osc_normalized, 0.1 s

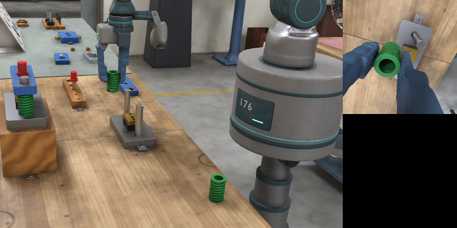R 512 -193 159, 1 1 -100, -95 30 -1, 33. Base. Camera 1160 839 561, -59 -72 -38, -79 61 7

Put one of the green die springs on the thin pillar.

[-0.083, -0.005, 0.002, 0.000, 0.000, 0.000, 0.54, 0.000, 0.000, 0.000]
